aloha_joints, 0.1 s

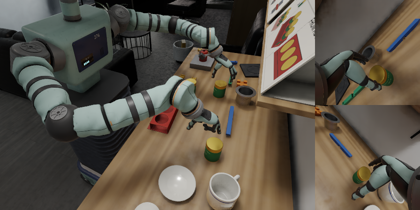R joints 79 44 -59 79 87 -74 59, 636 -92 126, -11 13 -99, 95 29 -6, 61, tips 13 -11 103, 13 89 104, 5 36 62. L joints 60 60 -44 95 74 -83 72, 613 275 107, -1 0 -100, -100 -5 1, 72, tips 13 3 105, 18 -82 105, 3 -81 105. Torso joints 213. Base. Camera 713 -519 606, -38 65 -66, 88 46 -5
[1.046, 1.053, -0.763, 1.652, 1.289, -1.457, 1.250, 0.89, 0.013, 0.003, 0.105, 0.018, -0.082, 0.105, 0.003, -0.081, 0.105, 1.381, 0.762, -1.025, 1.387, 1.516, -1.284, 1.028, 0.76, 0.013, -0.011, 0.103, 0.013, 0.089, 0.104, 0.005, 0.036, 0.062, 0.213, 0.000, 0.000, 0.000]

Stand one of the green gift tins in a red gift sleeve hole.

[1.043, 1.052, -0.765, 1.656, 1.282, -1.457, 1.256, 0.90, 0.013, 0.003, 0.105, 0.018, -0.082, 0.105, 0.003, -0.081, 0.105, 1.437, 0.670, -1.071, 1.267, 1.373, -1.289, 1.057, 0.76, 0.013, -0.011, 0.103, 0.012, 0.089, 0.104, 0.005, 0.037, 0.062, 0.213, 0.000, 0.000, 0.000]
